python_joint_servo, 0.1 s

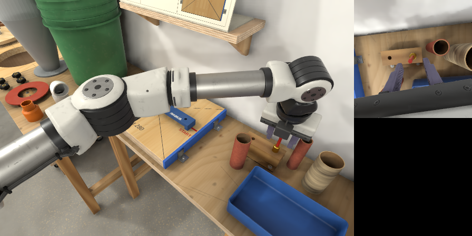R joints 3 98 92 50 96 85 125, 894 -326 108, 28 1 -96, 0 -100 0, 43. Torso joints 524. Base. Camera 440 -344 534, 57 46 -68, 61 -79 -3
arm.servo_j([0.061, 1.713, 1.602, 0.881, 1.672, 1.477, 2.190])
arm.gripper.move(0.043)
torso.move(0.524)
base.move(0.000, 0.000, 0.000)

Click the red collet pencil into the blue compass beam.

arm.servo_j([0.078, 1.673, 1.618, 0.830, 1.692, 1.423, 2.218])
